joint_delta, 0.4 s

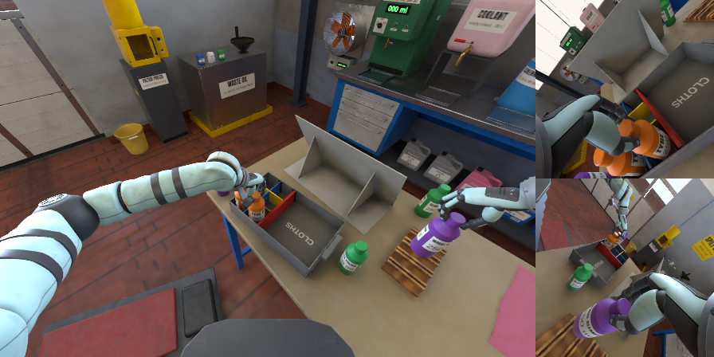R joints -34 90 33 117 131 -66 -18, 324 -406 1121, 0 0 -100, 68 73 0, 22, tips 13 22 104, 18 56 105, 3 56 105. L joints 58 39 -62 101 66 -71 56, 483 36 1003, 0 0 -100, -79 62 0, 22, tips 13 -22 104, 18 -57 105, 3 -56 105. Torso joints 370. Base. Head 0 45. Camera 86 -2 1502, 69 0 -72, 0 -100 0

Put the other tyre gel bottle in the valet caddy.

R500500502500501499501485t503523492i499483494m501492497 L490496497492487512493485t502476491i499517494m501507497 B500500500
